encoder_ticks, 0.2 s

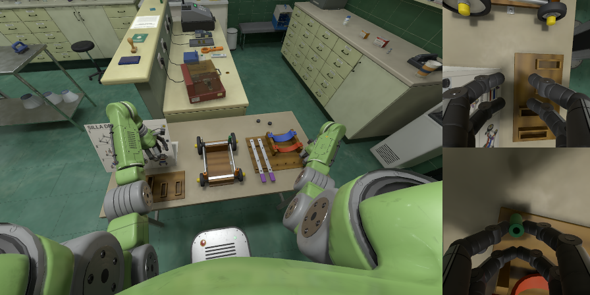R joints 44 21 29 45 142 115 -7, 454 -558 38, 0 0 -100, -26 97 0, 12, tips 19 -14 146, 18 14 146, -18 6 143, -18 -5 143. L joints 11 -2 76 34 127 157 108, 515 221 183, -10 -25 -96, -99 0 11, 29, tips 18 22 146, 18 -23 147, -18 -22 146, -18 23 147. Torso joints 788. Base. Head -8 56. Camera 104 -11 794, 55 -8 -83, -14 -99 0
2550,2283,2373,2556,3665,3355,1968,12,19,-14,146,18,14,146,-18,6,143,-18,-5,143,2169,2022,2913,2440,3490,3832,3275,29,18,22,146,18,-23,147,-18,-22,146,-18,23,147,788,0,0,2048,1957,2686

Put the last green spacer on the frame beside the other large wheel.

2549,2283,2372,2556,3666,3354,1969,0,19,-5,143,18,0,141,-18,1,142,-18,0,142,2169,2022,2913,2440,3490,3832,3275,29,18,22,146,18,-23,147,-18,-22,146,-18,23,147,788,0,0,2048,1958,2686
